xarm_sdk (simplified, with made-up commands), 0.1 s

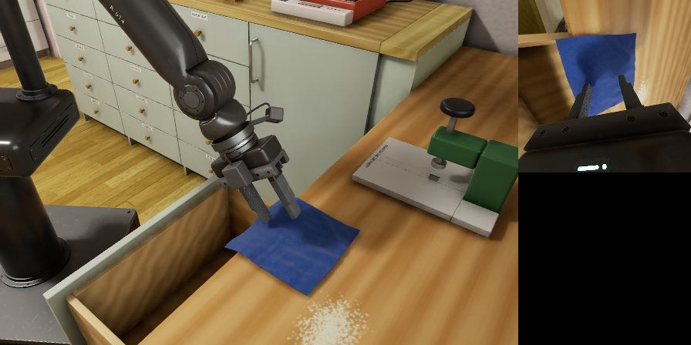R 271 728 799, 23 50 -83, 34 76 55, 50. Camera 741 732 1237, -79 -6 -61, -7 100 0
arm.set_servo_cartesian([271.3, 728.4, 798.7, 146.6, 0.1, 155.8])
arm.set_gripper_position(387)

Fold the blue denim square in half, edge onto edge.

arm.set_servo_cartesian([259.6, 703.2, 800.5, 139.1, 0.5, 151.2])
